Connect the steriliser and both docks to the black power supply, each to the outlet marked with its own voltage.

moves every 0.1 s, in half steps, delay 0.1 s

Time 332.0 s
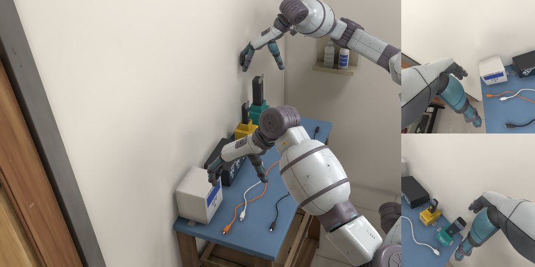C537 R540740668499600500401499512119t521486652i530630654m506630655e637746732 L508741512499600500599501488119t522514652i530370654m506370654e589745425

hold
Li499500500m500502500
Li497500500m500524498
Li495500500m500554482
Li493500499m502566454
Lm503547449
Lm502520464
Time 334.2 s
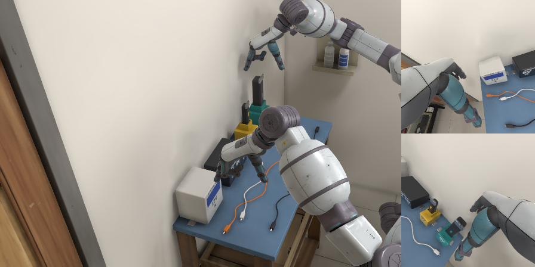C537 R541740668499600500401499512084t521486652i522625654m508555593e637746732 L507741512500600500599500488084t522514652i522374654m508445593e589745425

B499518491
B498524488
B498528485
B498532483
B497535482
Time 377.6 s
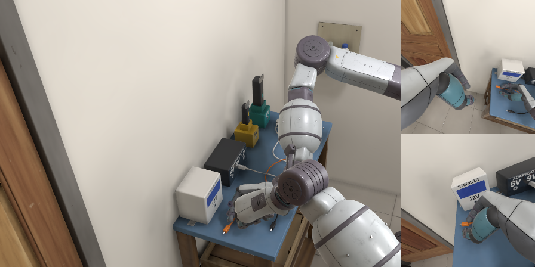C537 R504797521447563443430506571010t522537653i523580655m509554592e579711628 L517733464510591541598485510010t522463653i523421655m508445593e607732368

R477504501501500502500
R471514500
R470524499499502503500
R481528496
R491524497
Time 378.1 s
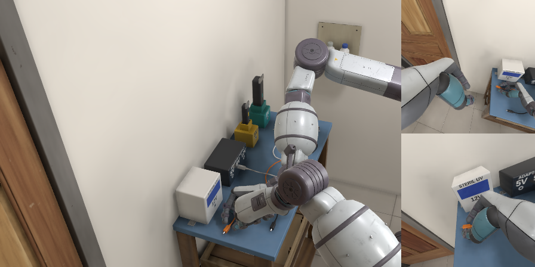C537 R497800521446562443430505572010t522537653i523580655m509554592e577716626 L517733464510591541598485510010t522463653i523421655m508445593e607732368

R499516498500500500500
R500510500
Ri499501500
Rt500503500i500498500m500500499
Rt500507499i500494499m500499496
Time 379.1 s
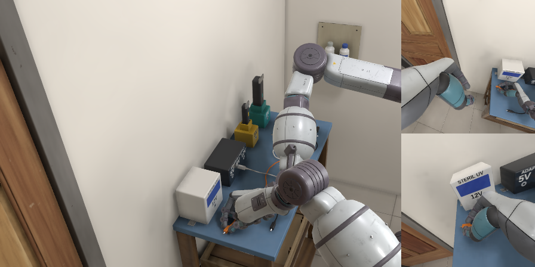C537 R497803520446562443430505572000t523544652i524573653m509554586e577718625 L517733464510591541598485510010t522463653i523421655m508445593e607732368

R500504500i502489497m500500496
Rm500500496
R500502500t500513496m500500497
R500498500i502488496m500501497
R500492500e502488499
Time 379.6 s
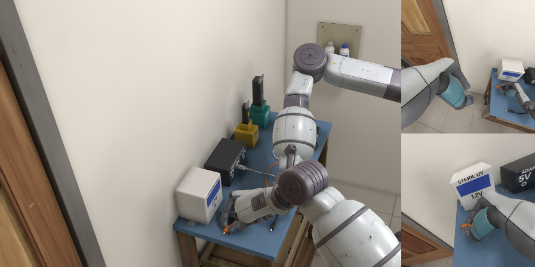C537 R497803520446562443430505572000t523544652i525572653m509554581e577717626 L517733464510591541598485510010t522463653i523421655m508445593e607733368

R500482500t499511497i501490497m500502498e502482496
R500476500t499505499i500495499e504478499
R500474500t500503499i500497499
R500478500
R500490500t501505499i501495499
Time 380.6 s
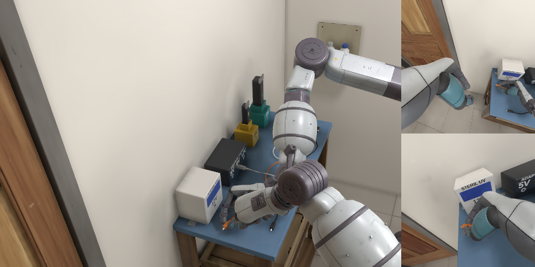C537 R497796520446562443431506572001t522544652i524573654m509556578e578712626 L517733464510591541598485510010t522463653i523421655m508445593e607733368

R505458504494520499500
R510456508493526497500t501508498i501492498e500478486
R515466519493532497500t501511497i501490497e499482488
R519478528492534498500t501513496i502488496e498492489 Le503498501
R524490535491536497500t501514495i502486495e498502497
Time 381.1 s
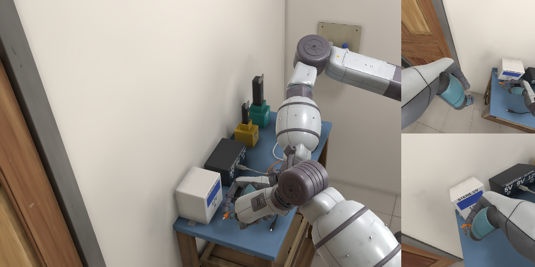C537 R499787523436560452448511584000t523544652i524573654m509556578e578709624 L517733464510591541598485510010t522463653i523421655m508445593e607733368

R526494538491536497500t502516495i503484494e497506495
R527502540491536497500t502518494i503482493e497508499
R524500539491536497500
R527506540491538497500
R527504540491538497500
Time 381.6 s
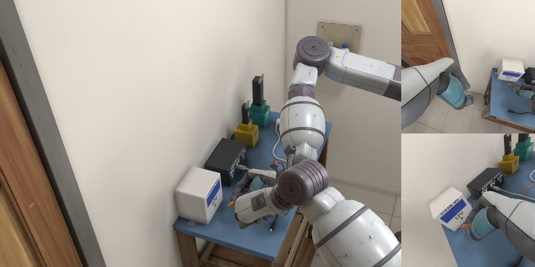C537 R506786535424558471480522596000t522545652i524572654m509556578e577711624 L517733464510591541598485510010t522463653i523421655m508445593e607732368

R528504541491536497500
R526504542492536498500
R525506544492536498500
R525508541491536497500
R526508542491538497500e499518506
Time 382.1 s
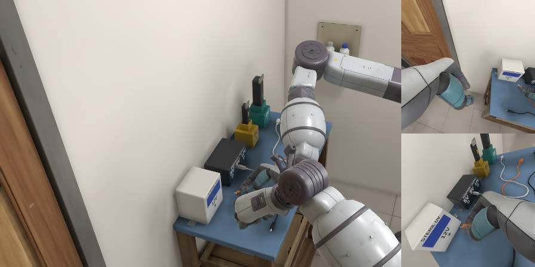C537 R513787547419558491511530595000t522545652i524572654m509556578e577716626 L517733464510591541598485510010t522463653i523421655m508445593e607732368

R525508544491538497500e501498502
R524508542491536497500e503478498
R522508543491536497500e505468497
R522510543491536497500e507472500
R518508544491536497500e507488507
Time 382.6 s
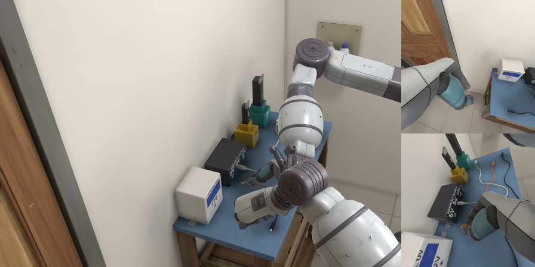C537 R519789558420560510539537584000t522545652i524572654m509556578e578713626 L517733464510591541598485510010t522463653i523421655m508445593e607733368

R511518541492530496500e503510512
R500524536495524496500t502516495i502485495e504502509
R486522526496514498500t502509497i502491497e502484496
R480518516t502508498i501492498e501484494
R482510510t502510497i502490497
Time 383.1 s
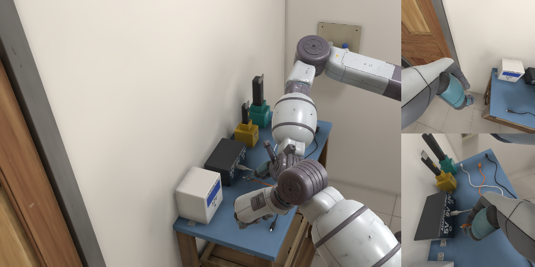C537 R518794568425562523556541572000t523544653i524573654m509556578e579710627 L517733464510591541598485510010t522463653i523421655m508445593e607732368

R487504506t501509497i501491497
R492502503t501507498i501493498
hold
R498500501
hold
hold
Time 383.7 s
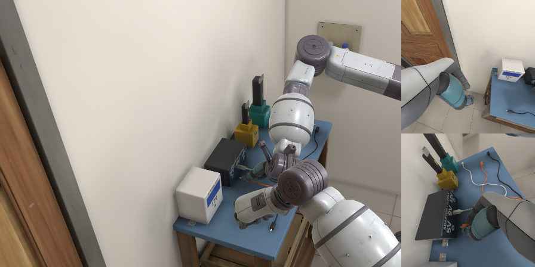C537 R516795569425562523556540572000t523544653i524573654m509556578e579711627 L517733464510591541598485510010t522463653i523421655m508445593e607732368

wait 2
R495500503500498500500
R490500507501496502500
R486502512501494502500
R485502513501492502500
R485502513501494502500
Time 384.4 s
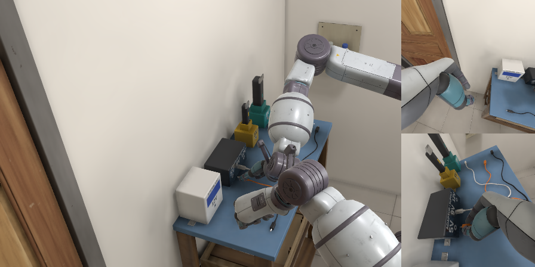C537 R514795571424562520553540575000t523544653i524573654m509556578e580711629 L517733464510591541598485510010t522463653i523421655m508445593e607732368

R486502507501496502500
R489500505
R492500503
R495500503
R495500503
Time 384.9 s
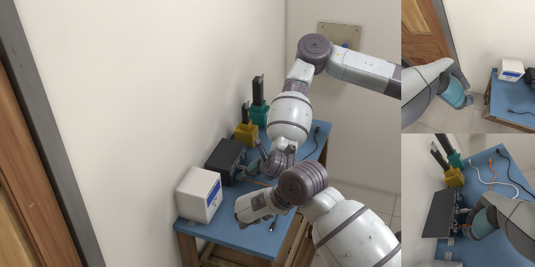C537 R511796572423561519551540576000t523544653i524573654m509556578e580711630 L517733464510591541598485510010t522463653i523421655m508445593e607732368

R494500502
R494500502
hold
R497500502t501509498i502490497
Rt501512497i502488496
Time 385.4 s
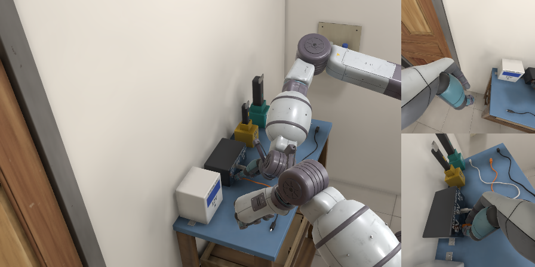C537 R510795573423561519551540576000t523544653i524573654m509556578e580711630 L517733464510591541598485510010t522463653i523421655m508445593e607732368

Rt501514496i502486495
Rt502515495i503484494
Rt502517494i503482493
Rt502518493i503482493
R495502503
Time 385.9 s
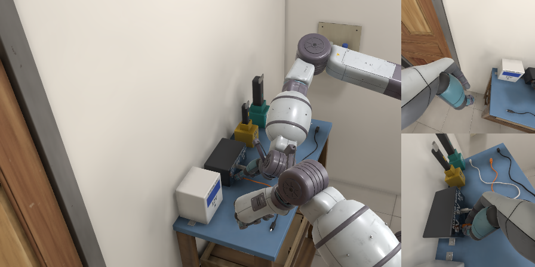C537 R510795573423561519551540576000t522545653i524572654m509556578e580711630 L517733464510591541598485510010t522463653i523421655m508445593e607732368

R492502503t503518494
R492502503
R489502502
R488502503
R488504503
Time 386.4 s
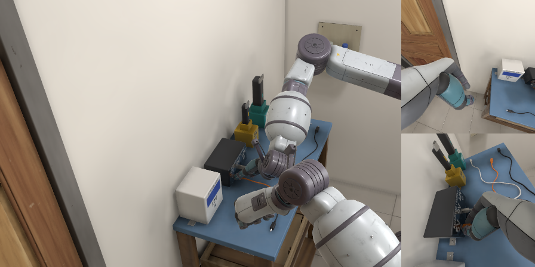C537 R509795573423561519551540576000t522545652i524572654m509556578e580711630 L517733464510591541598485510010t522463653i523421655m508445593e607732368

R486504505
R485504506
hold
hold
hold
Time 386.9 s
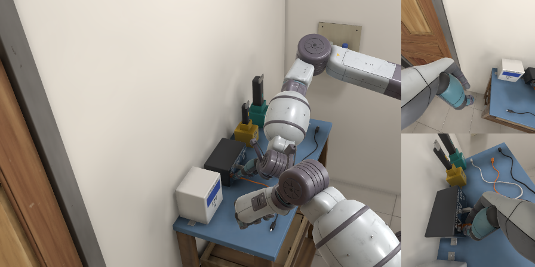C537 R508795573423561519551540576000t522545652i524573654m509556578e580711630 L517733464510591541598485510010t522463653i523421655m508445593e607732368

R496504501
R500502500
R502502499
R502502499
hold
Rt502512496i502487496
Rt502514495i502486495
Rt502516494i502484494
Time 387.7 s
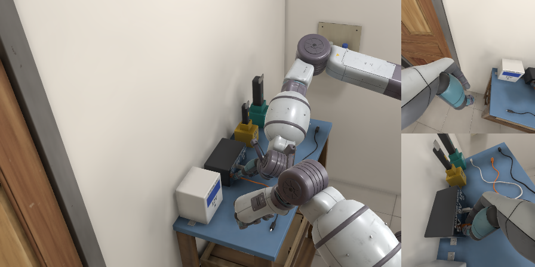C537 R509796573423561519551540576000t523545653i524572654m509556578e580711630 L517733464510591541598485510010t522463653i523421655m508445593e607732368

Rt502517494i503482493
Rt501508498i501492498
Rt500500501i500501500
Rt500499500
Ri500501500
Rt500499499
Rt500499500i500501500
Rt500496500i499504500
hold
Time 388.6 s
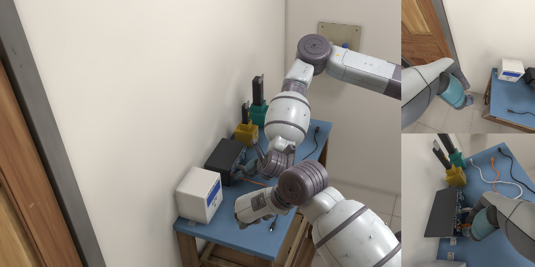C537 R509796573423561519551540576003t523542653i524575654m509556578e580711630 L517733464510591541598485510010t522463653i523421655m508445593e607732368

Rt500497500m500500502
Rt499498500m500500505
Rt499498500i500501500m500499506
Rm500498509
R502496499m500499505
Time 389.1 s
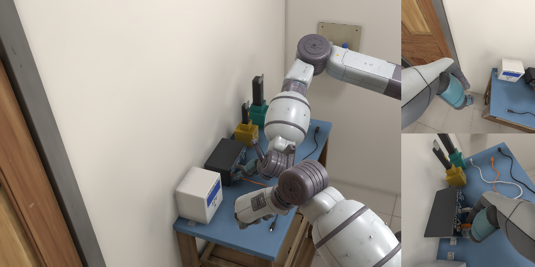C537 R509796573423561519551540576009t522538653i523579655m509556583e580711630 L517733464510591541598485510010t522463653i523421655m508445593e607732368

R507492495
R518480490m500500503
R533466485e507474500
R550454473500494500500e512460499
R562448463503488501500t499500500m499500503
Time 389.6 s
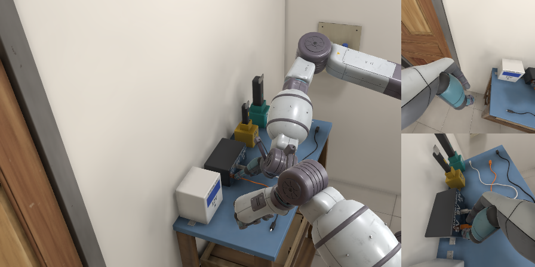C537 R514791570423561519551541576009t522537653i523579655m509554590e582706630 L517733464510591541598485510010t522463653i523421655m508445593e607733368

R558456461506478501500
R545478462508470502500
R530494465509464503500
R522500468509462503500
R520500469509462503500
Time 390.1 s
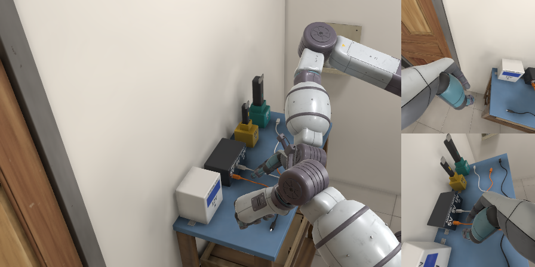C537 R526783560419558503529536589009t521537653i523579655m508554593e584699629 L517733464510591541598485510010t522463653i523421655m508445593e607733368

R519502470509462503500
R517504472509462503500e508480502
R514504471508462502500e510478500
R514504471508462502500
R512506472509462503500
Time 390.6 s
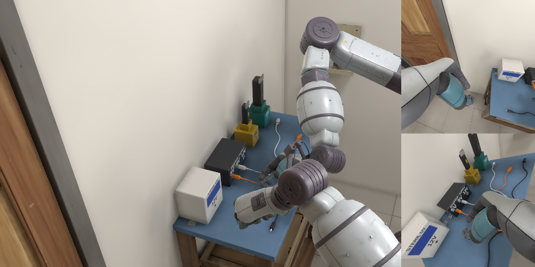C537 R530784551420557480496528596009t521537653i523579655m508554593e586694630 L517733464510591541598485510010t522463653i523421655m508445593e607733368

R511506473509462503500
R511506473509462503500
R511506470509462503500
R511508470509462503500e507518529
R511508470508462502500e509532538
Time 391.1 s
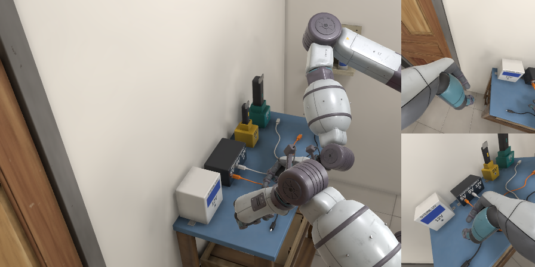C537 R533785542429558459463519591009t521537653i523579655m508554593e588694633 L517733464510591541598485510010t522463653i523421655m508445593e607733368

R510512472507462503500e510518529
R510510469508462504500e510502518
R512510468509462503500e510524532
R512512465509462503500e508536536
R511518463507462503500
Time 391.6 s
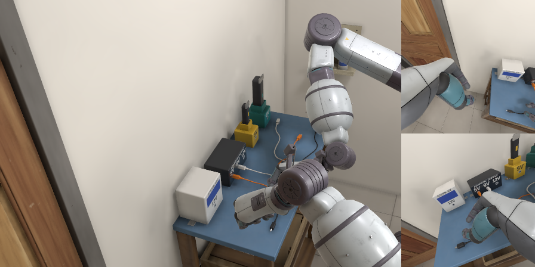C537 R537788533445561443434510574009t521537653i523579655m508554593e590699640 L517733464510591541598485510010t522463653i523421655m508445593e607733368

R512524460507468503500
R515532461504478502500
R512534468
R509526477500496500500
R505516487
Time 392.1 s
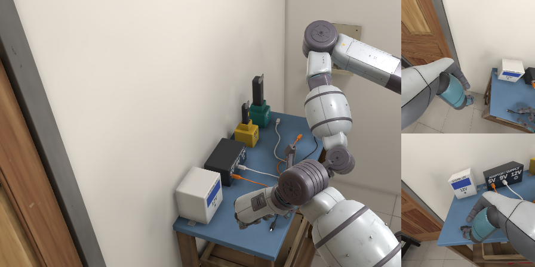C537 R541795524456562435420506560009t521537653i523579655m508554593e586705638 L517733464510591541598485510010t522463653i523421655m508445593e607733368

R501508494
hold
hold
hold
R493502497e497494492
R484504498
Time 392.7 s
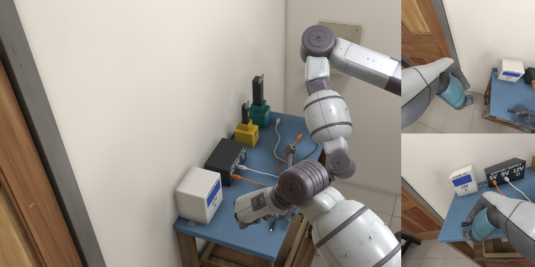C537 R541797522456562435420506560009t521537653i523579655m508554593e585706637 L517733464510591541598485510010t522463653i523421655m508445593e607733368

R473506496500502500500
R469512497
R474522494
R481528494
R489526495e489516488
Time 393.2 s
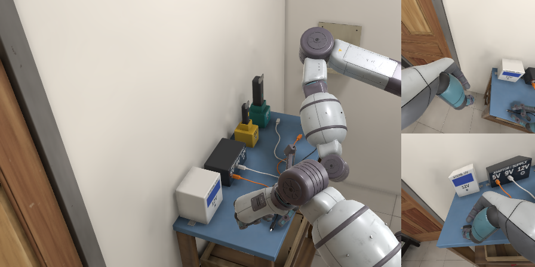C537 R535801521456562435420506560009t521537653i523579655m508554593e583710635 L517733464510591541598485510010t522463653i523421655m508445593e607732368

R496520498e493510493 Le500500500
R501516497
R501516497t499503500i499499500m500500499
Rt500507499i500495499m501499496
hold
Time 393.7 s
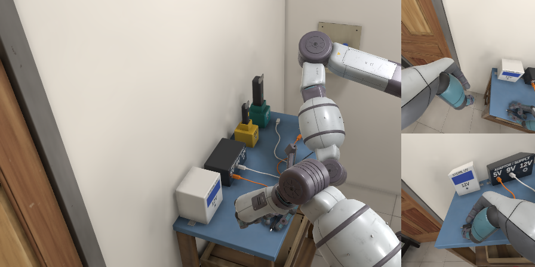C537 R534802521455562435420505560008t523538653i524577654m508554592e582711634 L517733464510591540598485510010t522463653i523421655m508445593e607732368

Rt499505499m500500496
Rt498501500i499499500m500500496
Rt498496501i499503501m500500496
R509508496t498495501i499504501m500501499
R512502497m500501502
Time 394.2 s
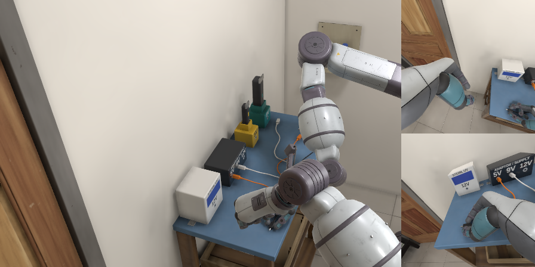C537 R533803521455562436421505561002t524542652i525575654m509554586e582711634 L517733464510591541598485510010t522463653i523421655m508445593e607732368

R511502498m500500504
Rm500500504
Rm500500503
hold
Rt499502500i499497500m500500501
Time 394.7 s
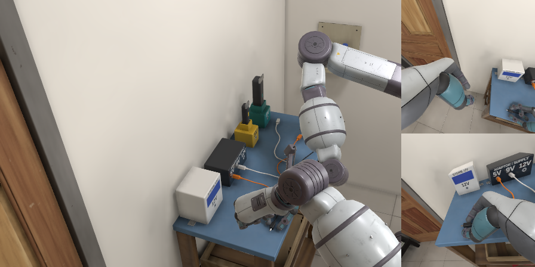C537 R535802521455562435420505560009t522538653i524580655m509554590e582710634 L517733464510591541598485510010t522463653i523421655m508445593e607732368

R502506499t500508498i500492498m500500499
R502508499t500514496i501486496m500500496
Rt501517495i502483495
Ri502488496m500500496
Rm500500496
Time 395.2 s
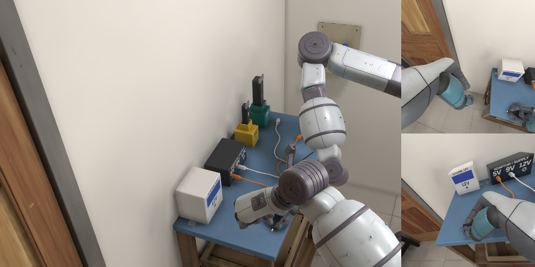C537 R535803521456562435420506560000t523543652i524572653m509554587e582711634 L517733464510591541598485510010t522463653i523421655m508445593e607732368

Ri502488496m500500496
R500500500m500500496
R500494500t499514495m500500496
R500484500
R501476502t500509498i501492498m500501497
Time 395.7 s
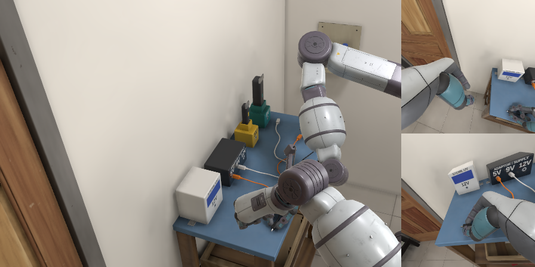C537 R535802521456562435420506560000t522544652i524572653m509555581e583709634 L517733464510591541598485510010t522463653i523421655m508445593e607732368

R501474502t500504499i501496499
R500478500m500501499e506480498
Rt500504499e503482498
Rt500505499
hold
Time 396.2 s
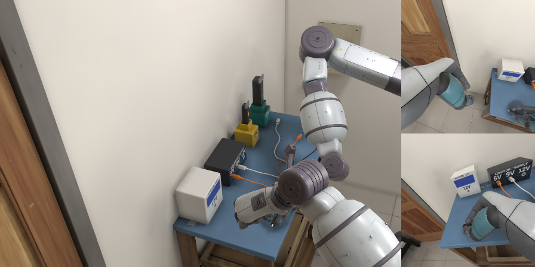C537 R535797521456562435420506560001t522543653i525573654m509556579e584706634 L517733464510591541598485510010t522463653i523421655m508445593e607733368

R500498500
hold
R500492500499504498500t501507498i500494499
R500480500499508498500
R500468500496516498500i501493498
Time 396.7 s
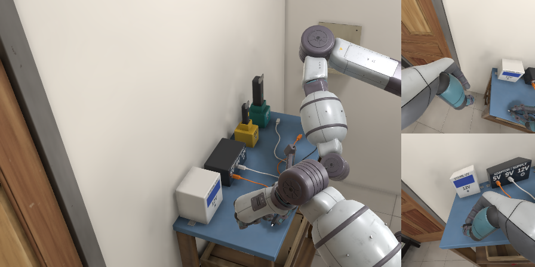C537 R535795521454562436422507562000t522544653i524573654m509556579e584704634 L517733464510591541598485510010t522463653i523421655m508445593e607733368

R499458498494524499500t501508498i501492498
R494460499492530498500t501509497i501491497e490484471
R488472501492534498500t502511497i502489497
R482486502492536496500t502513496i502487496
R481496504492536496500t502515495i503485495
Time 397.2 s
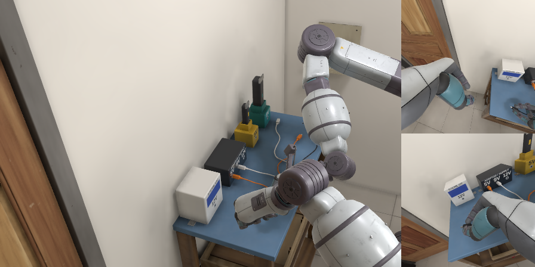C537 R533787522440559446441513580000t522544653i524572654m509556579e581703627 L517733464510591541598485510010t522463653i523421655m508445593e607733368

R479498505491536497500t502517494i503483494
R479498505492536498500t502519494i503482493
R476500504492538498500e478518457
R476502504492538498500i503481493
R476502504492536496500t502519493
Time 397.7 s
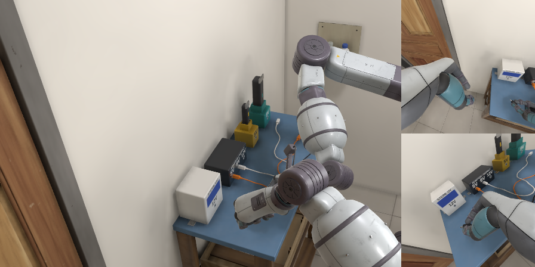C537 R526787524426557464471522593000t522544653i525572654m509556579e576708618 L517733464510591540598485510010t522463653i523421655m508445593e607733368

R476502504492536496500
R475504505491536497500
R475506502492536498500t502517494i502483493
R475506505493536497500t502510497i501489496
R473506504493536497500t501507498i500492497e487514463
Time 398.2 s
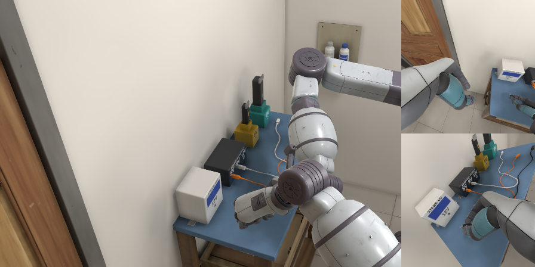C537 R520788526420558482500529596000t522545653i525572654m509556579e573714612 L517733464510591540598485510010t522463653i523421655m508445593e607733368

R475506505491536497500e492490460
R473506504491536497500e494476456
R472504505492536498500t502510497i502490497e492498464
R472508505492534496500t502513496i502488496e487546477
R468506507491534497500t502510497i502490497e487570492
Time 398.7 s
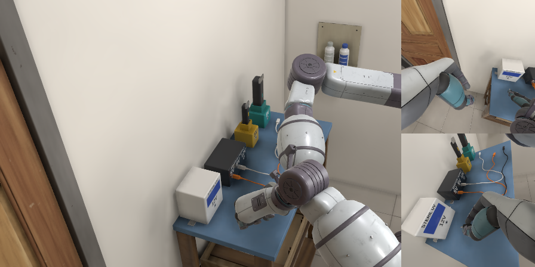C537 R512789528420560506534536587000t523544653i524572654m509556579e569718601 L517733464510591541598485510010t522463653i523421655m508445593e607733368

R468512510491536497500t502508498i501492498e488568486
R468516510493532497500t501510497i501490497e491550480
R467518508494526499500t501508498i501492498
R471520510496516501500
R472520512498508501500i501492497
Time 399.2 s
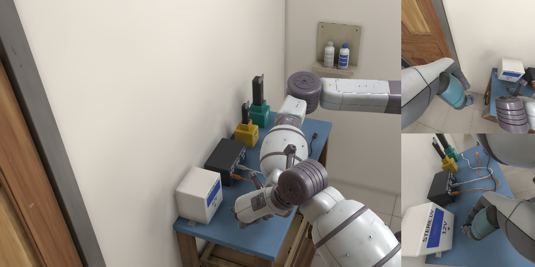C537 R504793531425563522555541573000t523544653i524573655m509556579e567730597 L517733464510591541598485510010t522463653i523421655m508445593e607732368

R476516511
R484508508
R491500504
hold
R498498501
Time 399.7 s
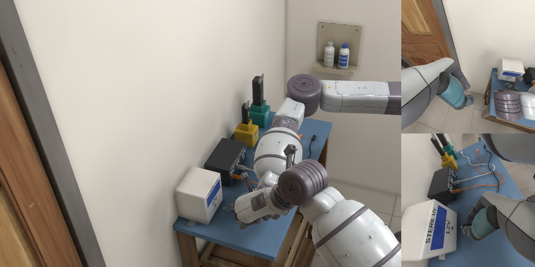C537 R500795533425562523556541572000t523544653i524572654m509556579e567731597 L517733464510591541598485510010t522463653i523421655m508445593e607732368

hold
hold
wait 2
R495502503501498502500e499510503
R490502507501496502500e502516513
R483504511501494504500e502518518
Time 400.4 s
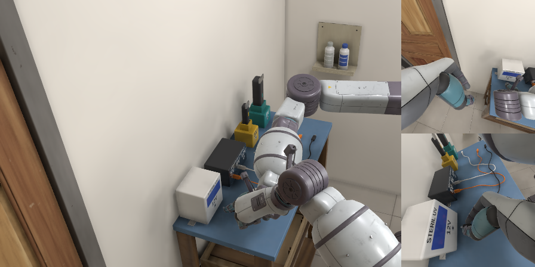C537 R499795534425562522555541573000t523544653i524572654m509556579e567733598 L517733464510591541598485510010t522463653i523421655m508445593e607733368

R480502514502492506500e502518518
R482504512503494505500
R485502510502496503500
R487500506
R492500506
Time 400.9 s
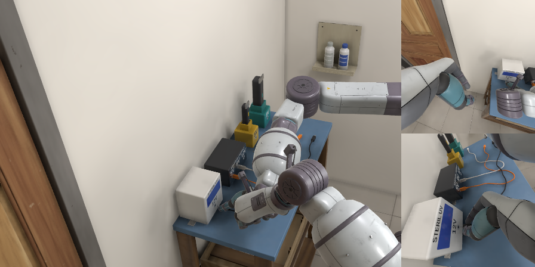C537 R494796537422559519550541576000t523544653i524572654m509556579e568735600 L517733464510591541598485510010t522463653i523421655m508445593e607733368

R493500505
R494500502
R494500502e500508500
R492500503e501516504
R492502506t502509497i502491497
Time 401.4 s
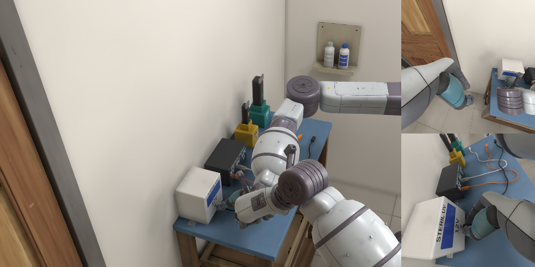C537 R493796537421559519550541576000t523544653i524572654m509556579e568735601 L517733464510591541598485510010t522463653i523421655m508445593e607733368

R492502503t502511497i502489497
R491502504t502513496i502487496e500510500
R489502502t502515495i502485495e501518502
R488504503t503516495i503482494e501516502
R486504505t503518494i503480493
